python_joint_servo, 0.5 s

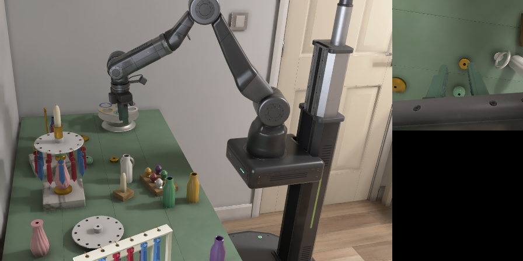R joints 14 45 76 -2 64 -25, 567 -201 166, -7 -2 -100, -22 98 -1, 30. Torso joints 449. Base. Camera 785 1353 867, -28 -86 -43, -96 29 6
arm.servo_j([0.241, 0.777, 1.320, -0.043, 1.109, -0.439])
arm.gripper.move(0.030)
torso.move(0.449)
base.move(0.000, 0.000, 0.000)

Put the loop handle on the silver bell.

arm.servo_j([0.050, 0.769, 1.461, 0.001, 0.915, 0.140])
